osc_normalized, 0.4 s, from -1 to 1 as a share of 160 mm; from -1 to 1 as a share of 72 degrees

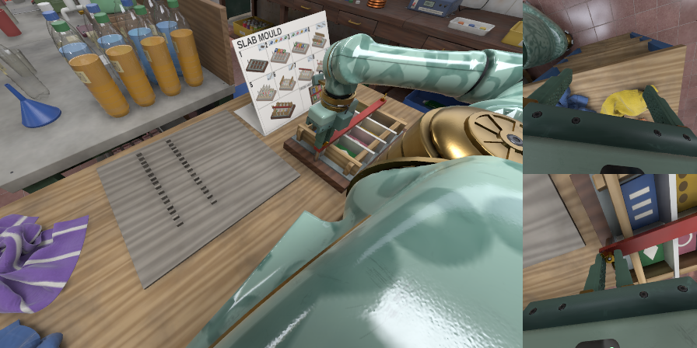R 270 -451 931, -1 -1 -100, -27 -96 2, 15. L 205 578 1012, 1 0 -100, 58 82 1, 110. Base. Head -48 54. Camera 137 -54 1310, 39 -44 -81, -74 -67 0

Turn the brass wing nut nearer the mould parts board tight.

[0.001, 0.006, -0.005, -0.005, -0.004, -0.541, 0.91, 0.000, 0.000, 0.000, 0.000, 0.000, 0.000, -1.00, 0.000, 0.000, 0.000, 0.000, 0.000]
